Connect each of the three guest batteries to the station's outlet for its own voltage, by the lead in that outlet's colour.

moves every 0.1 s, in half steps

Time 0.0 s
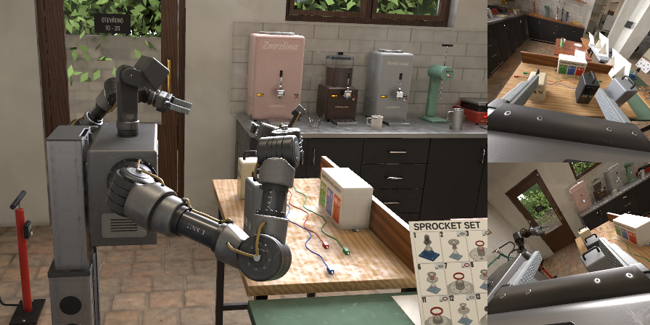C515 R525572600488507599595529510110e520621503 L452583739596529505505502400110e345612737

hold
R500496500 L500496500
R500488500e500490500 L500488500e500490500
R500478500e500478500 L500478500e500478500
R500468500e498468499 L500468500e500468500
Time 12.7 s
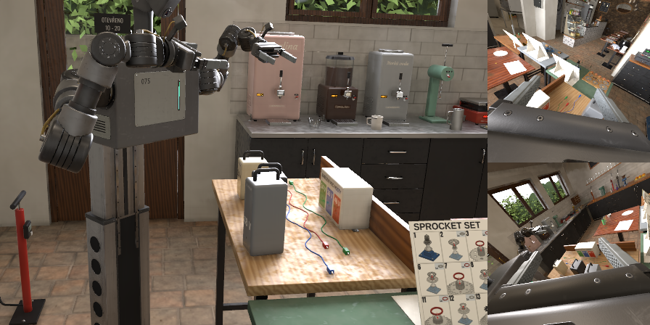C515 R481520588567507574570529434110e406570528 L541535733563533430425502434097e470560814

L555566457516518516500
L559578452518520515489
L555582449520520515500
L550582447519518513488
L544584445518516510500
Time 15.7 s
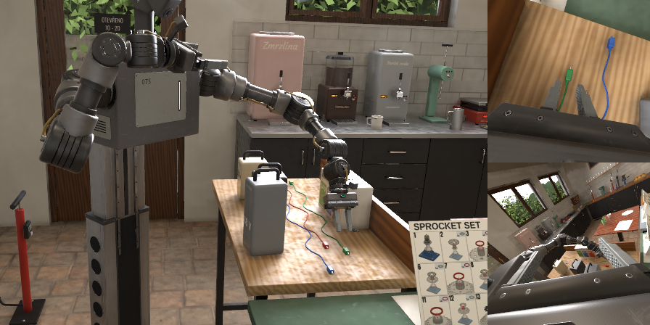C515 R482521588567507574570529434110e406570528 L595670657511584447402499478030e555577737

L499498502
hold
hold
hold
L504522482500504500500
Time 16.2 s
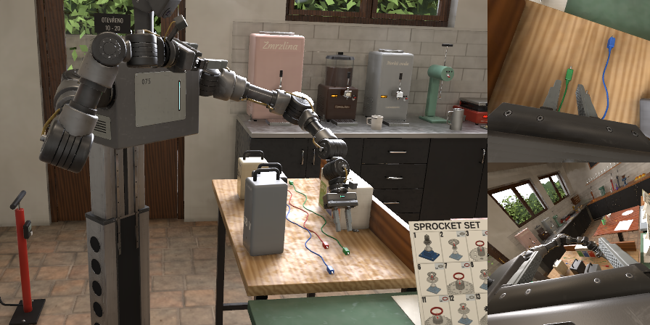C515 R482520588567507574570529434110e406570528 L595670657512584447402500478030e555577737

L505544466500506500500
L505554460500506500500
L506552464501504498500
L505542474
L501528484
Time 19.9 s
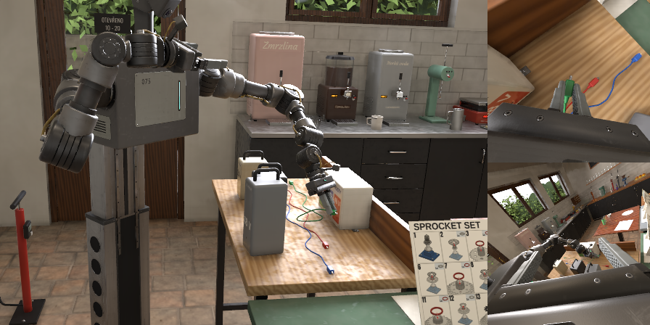C515 R482520588567507574570529434110e406570528 L587662683542583463434500425015e547573764

L480502603500464500500
L478506602499464502500
L475510604499464502500
L473512603499464502500
L471516604501464503500
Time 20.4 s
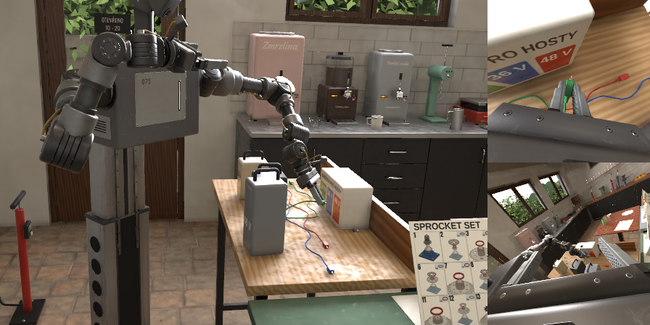C515 R482520588567507574570529434110e406570528 L581663711551583479463499407015e538567779

L469522604501464503500
L470526602504464501500
L473528597504464501500
L479528592504464501500
L492526584502464501500
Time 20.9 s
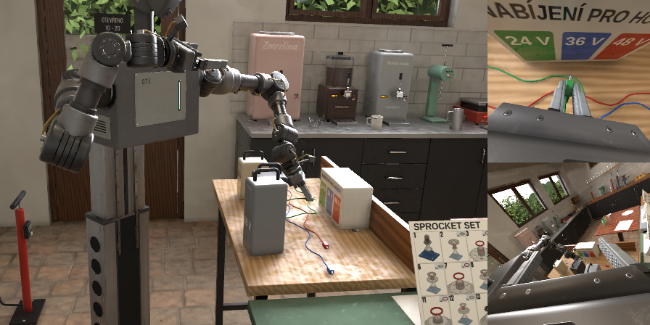C515 R482520588567507574570529434110e406570528 L574670737554584498495501400015e533563786

L503524571500466500500
L514518551500472500500
L519512530501480498500
L514506513501490498500
hold
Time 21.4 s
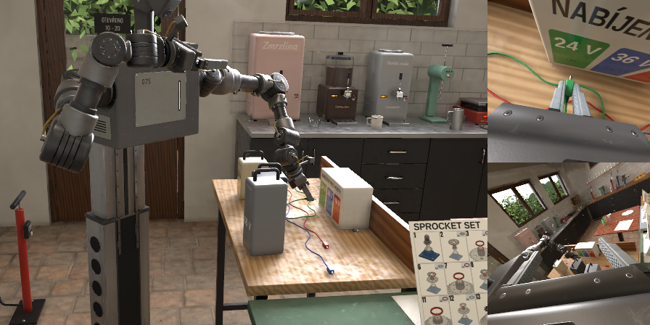C515 R482520588567507574570529434110e406570528 L577674749553584510517500401015e533565785

hold
L498498499
hold
hold
L509500503
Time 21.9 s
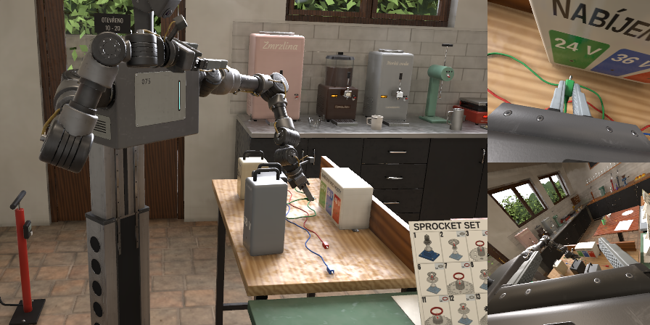C515 R482520588567507574570529434110e406570528 L577674749554584510517501401015e533564785

L524500510
L532500513
L532500511
L528500505
L522500503500498500500
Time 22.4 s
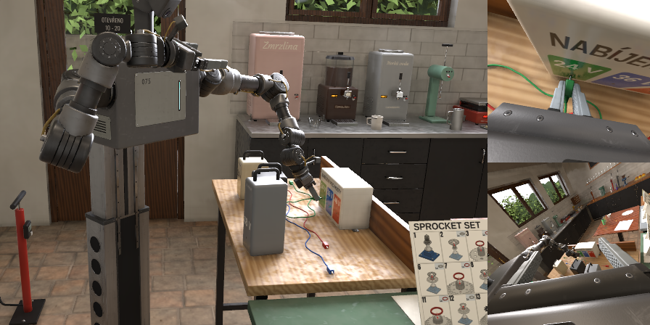C515 R482520588567507574570529434110e406570528 L584674752553584510517501401015e533565785

L520500505
L518500504
L518500504
L520500505
L521500505499500496500
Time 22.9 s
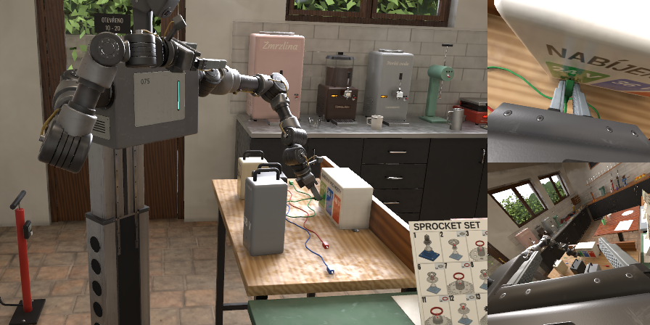C515 R481520588567507574570529434110e406570528 L585674752552585510517501402015e534565784

L521500505500500494500
L518500504
L520500505502498494500
L521500505
hold
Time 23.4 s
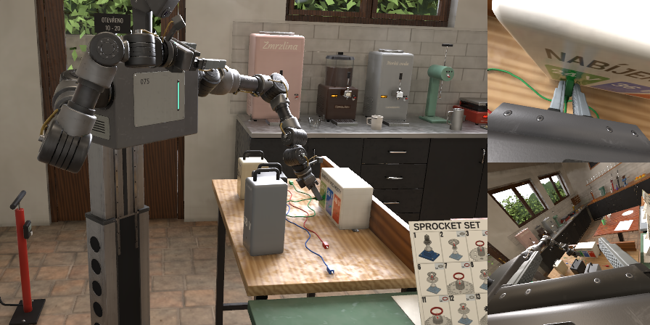C515 R481520588567507574570529434110e406570528 L586674752553584510517501402015e534565784

hold
hold
L523500506
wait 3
L504502501501500498500
L502500501499500496515
hold
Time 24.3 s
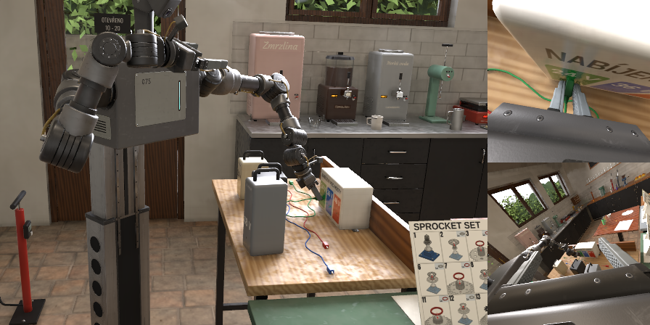C515 R482520588567507574570529434110e406570528 L587674752554584510517500402023e534565784

L502500501499500496500
hold
hold
hold
hold
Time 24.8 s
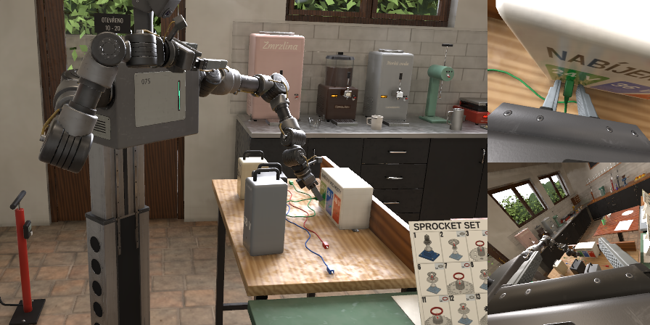C515 R482520588567507574570529434110e406570528 L586674752555583510517500402030e534565785

L500500500
hold
L495484496
L489456494500502500500
L481436481499512502500
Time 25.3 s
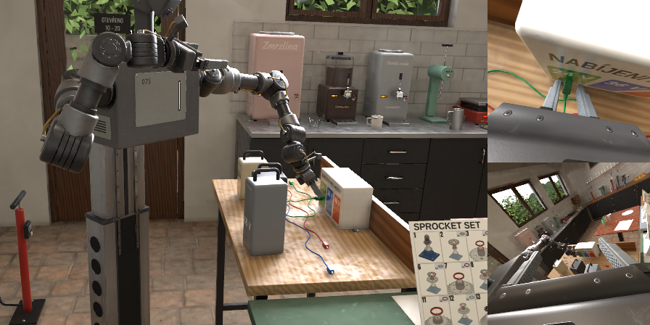C515 R482520588567507574570529434110e406570528 L585668751555583509516500401030e533562786

L472432465501526504500
L468440451501536504500
L472452446501538504500
L474462445499538504500
L480468447499538504500
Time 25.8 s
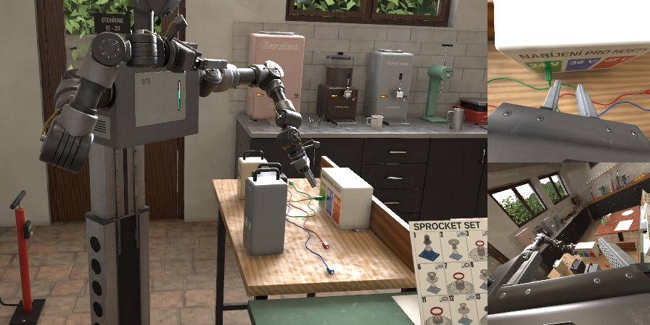C515 R482520588567507574570529434110e406570528 L577655738552585492484500401030e528553791

L483472444501540504500
L488474441501540503500
L491478440499538502500
L496480437500538500500
L502484433500540500500
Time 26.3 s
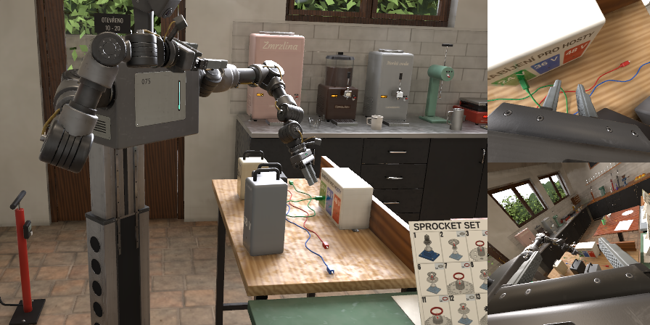C515 R482520588567507574570529434110e406570528 L575648722545586475450501414030e528553791

L507488429498540499500
L511492419498538499500
L511498411500538500500
L511508400500538500500
L508522395500540500500
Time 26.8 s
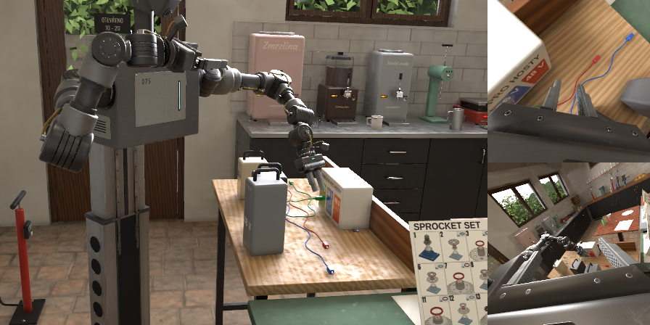C515 R482520588567507574570529434110e406570528 L577648699533586460422500437030e536561782

L505536398501538503500e549546430
L504548402501538503500e548546421
L503556410502538501500e539550422
L500564420502538501500
L499560430500534500500
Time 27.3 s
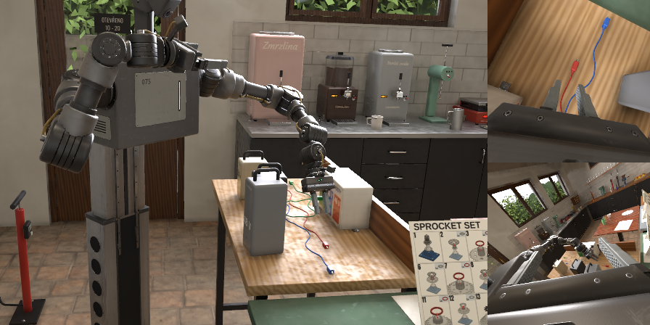C515 R482520588567507574570529434110e406570528 L578663674516587453405500468030e547575762

L499550442500528500500
L500532464501520498500
L499514485
hold
hold
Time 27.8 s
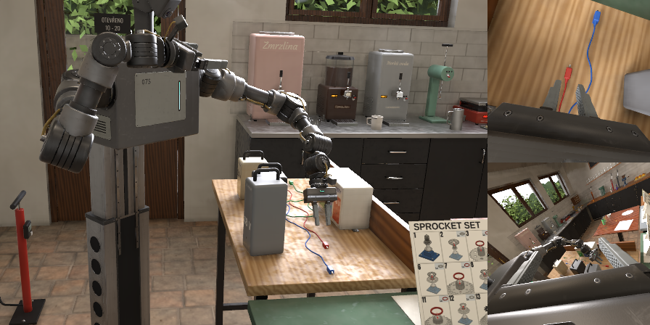C515 R482520588567507574570529434110e406570528 L578669668511587451402500480030e550580753

hold
hold
L506524483500502500500
L511548468500504500500
L511560461500504500500
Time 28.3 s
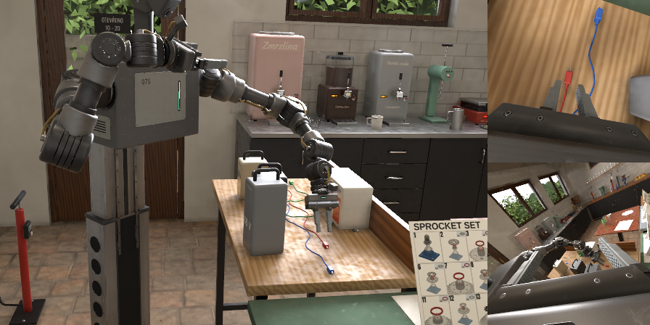C515 R482520588567507574570529434110e406570528 L579675663510587451402500481030e550584749

L510556465
L505546474500502500500
L501530484
L500516494
hold
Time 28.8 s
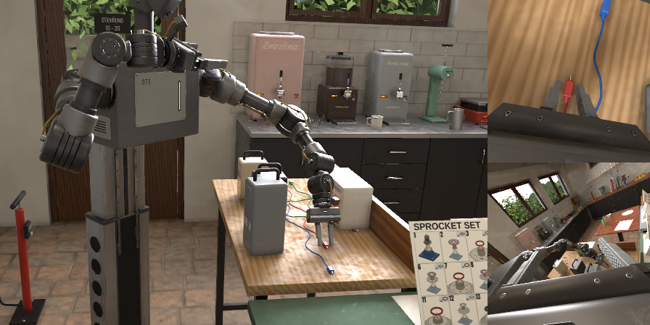C515 R482520588567507574570529434110e406570528 L580684658509587451402500483030e550590740

hold
L500500500500500500470
hold
hold
hold
hold
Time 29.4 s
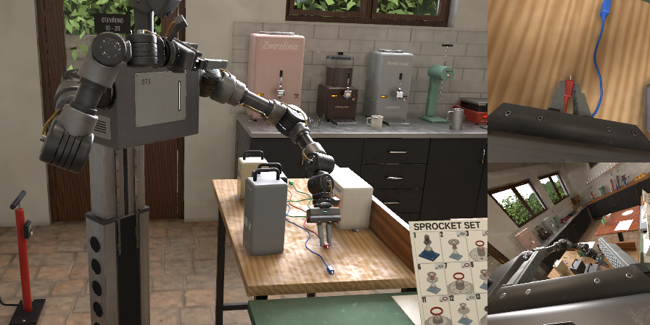C515 R482520588567507574570529434110e406570528 L580684658509587451402500483015e550591740

hold
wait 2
L501474503500494500500
L502450505500488500500
L505444510500478500500
L504454512498468499500
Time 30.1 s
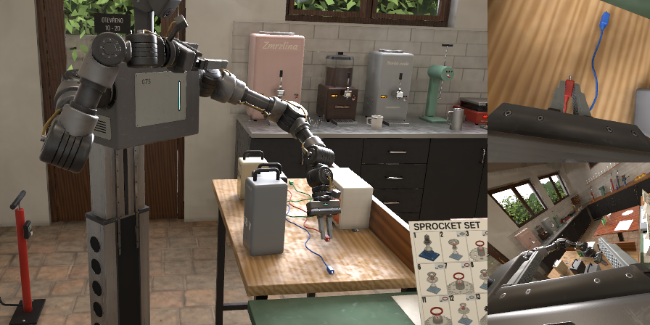C515 R482520588567507574570529434110e406570528 L581677659513587452404500474015e551587744

L508466513498462499500
L510476514500462500500
L507482515500464500500
L507484515500464500500
L509486518500462500500
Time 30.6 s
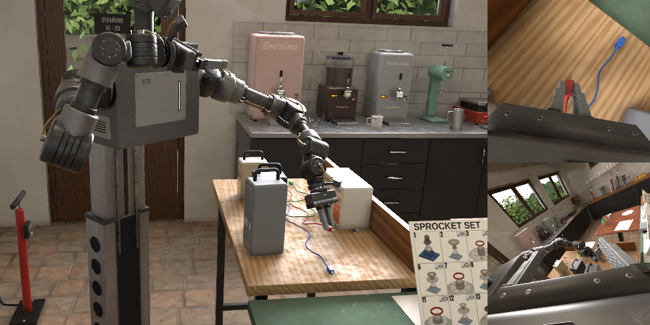C515 R482520588567507574570529434110e406570528 L583670663529586458418500443015e550585749

L508488520500462500500
L506486519500462500500
L507486522500464500500
L506486525502462501500
L504488531502462501500
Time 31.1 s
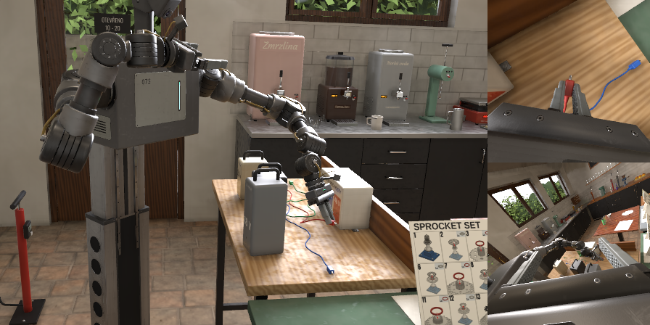C515 R482520588567507574570529434110e406570528 L585666669541586471443500418015e549585750

L502490537502464501500
L502492545503464503500
L499494552503462503500
L497498558501462503500
L496504566501462503500
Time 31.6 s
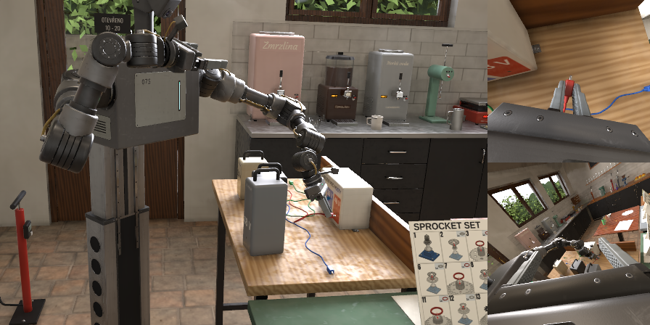C515 R482520588567507574570529434110e406570528 L585664682547587487474500403015e549584751

L499508571501462503500
L501516577501464503500
L506522576502466501500e493494521
L510528575501466498500
L515532568501470496500
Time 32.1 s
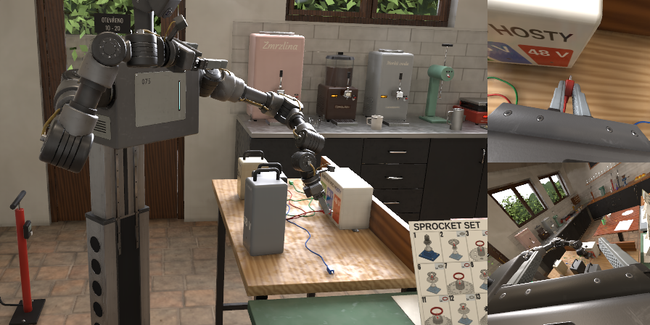C515 R482520588567507574570529434110e406570528 L587669701548588503506500400015e547583757

L514528553501478496500
L510518533499488496500
L505508516499494497500
hold
hold
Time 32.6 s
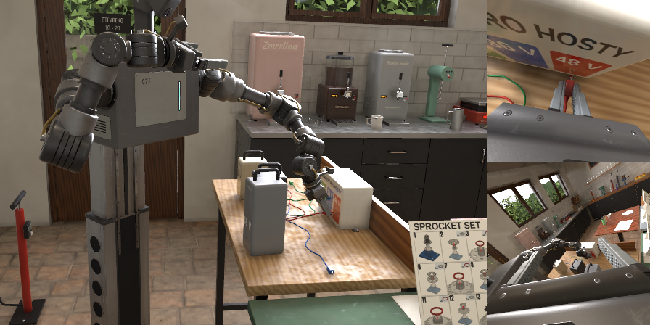C515 R482520588567507574570529434110e406570528 L589673709549587509518500402015e545584760

hold
L503502499
L508504501
L514502503
L518500502500502500500
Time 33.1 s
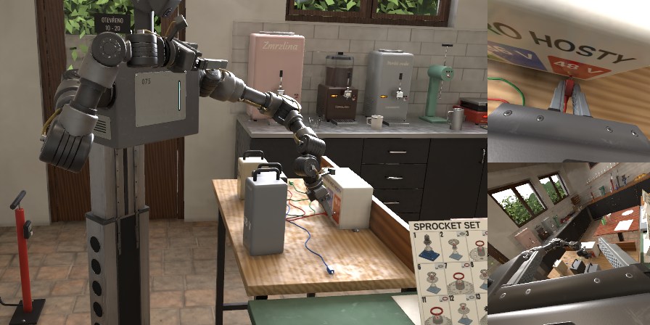C515 R482520588567507574570529434110e406570528 L591674710549587509518500402015e546584759

L518500502
L518498502
L520500503501500498500
L518500502501498496500
L518500502500498494500
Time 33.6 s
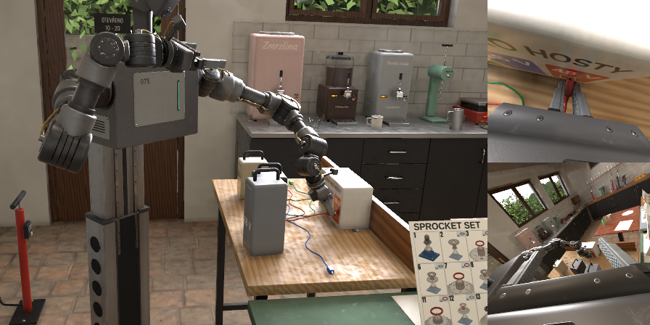C515 R481520588567507574570529434110e406570528 L593674710549587509517501402015e546584759

L520500503
L522500503
hold
L518500504
hold
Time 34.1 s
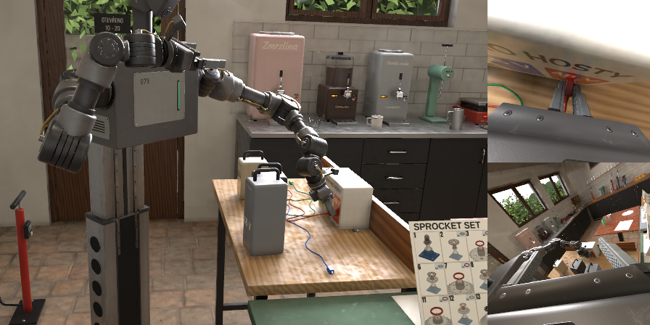C515 R481520588567507574570529434110e406570528 L594674710549587509517500401015e546584759

L520500503
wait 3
L502502501501500498500
L500500500501500496515
hold
hold
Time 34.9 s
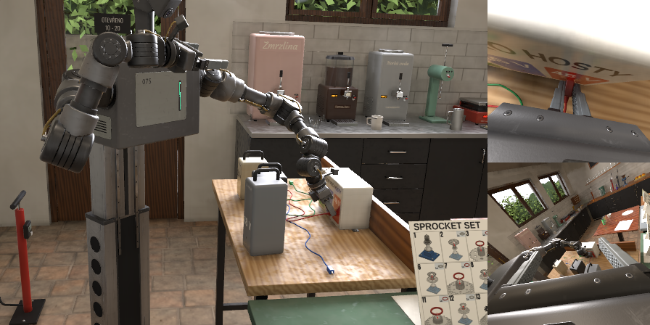C515 R482520588567507574570529434110e406570528 L594674710550586510518501402017e546584759

hold
hold
hold
hold
hold
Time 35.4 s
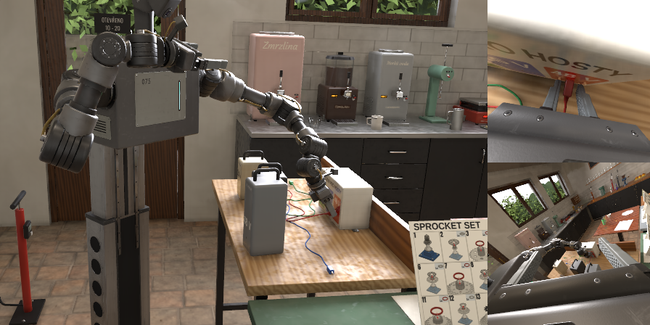C515 R482520588567507574570529434110e406570528 L594674710550586510517501402030e546584759

L493472496498502499500
L487446489498506499500
L483436471500518500500
L479442455502528501500
L480454447500534500500
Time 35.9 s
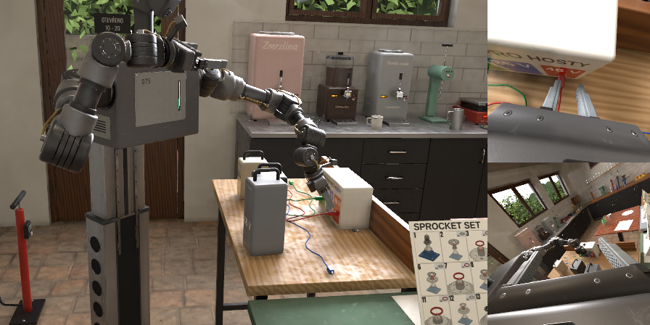C515 R482520588567507574570529434110e406570528 L590662704551586503505500400030e547579761

L483466445499536502500
L483474444499536502500
L484478442500536500500
L483480439500538500500
L483480437500538500500
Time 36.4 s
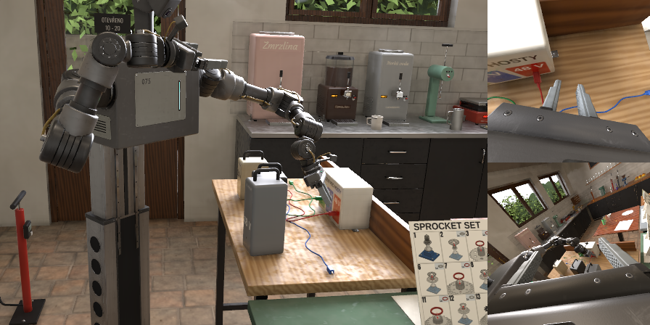C515 R482520588567507574570529434110e406570528 L586655689549586486472501404030e548578760

L483484433500536500500
L483486431500536500500
L484490429500536500500
L484492423500536500500
L484496416500536500500
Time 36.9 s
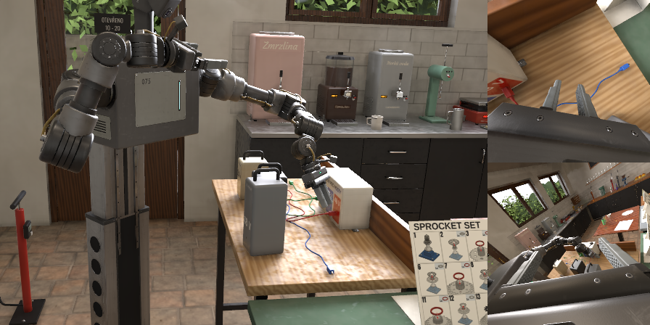C515 R482520588567507574570529434110e406570528 L581652670542586471442501419030e550580752

L486500411500536500500
L486506404500536500500e516510442
L487512403497536501500
L491518408497536501500
L491526415500536500500
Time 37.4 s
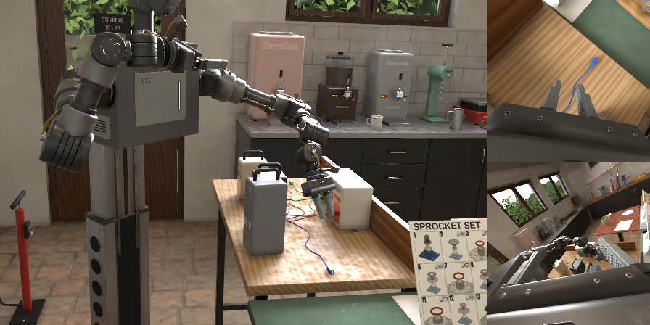C515 R482520588567507574570529434110e406570528 L578654646529586459418500443030e554584736

L493530422500536500500
L495534428500536500500
L496540437500536500500
L498542444500536500500
L498538455500530500500
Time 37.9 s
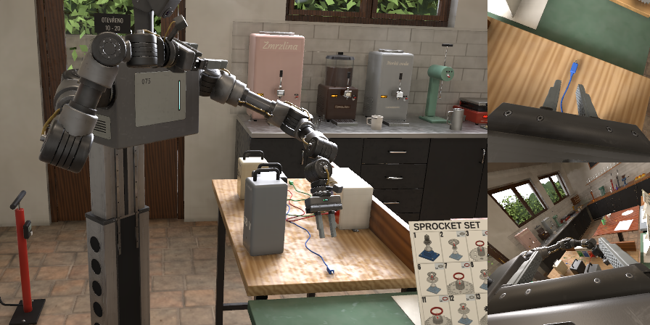C515 R482520588567507574570529434110e406570528 L576664627514587452404500473030e553588719

L500530468500522500500
L499516483498512499500
hold
L499498502500500500500
hold
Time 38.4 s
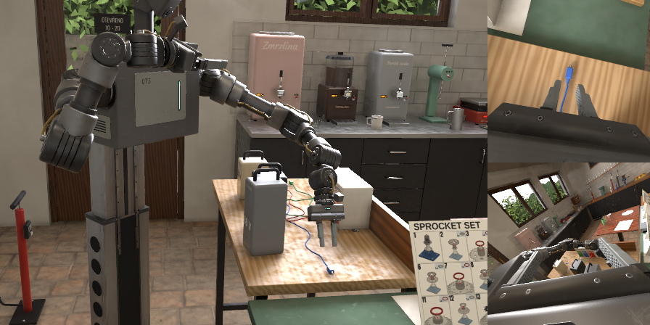C515 R482520588567507574570529434110e406570528 L576668623509586450401500483030e552589713

L500500500
L499504497
L500518487
L502534475
L505546468
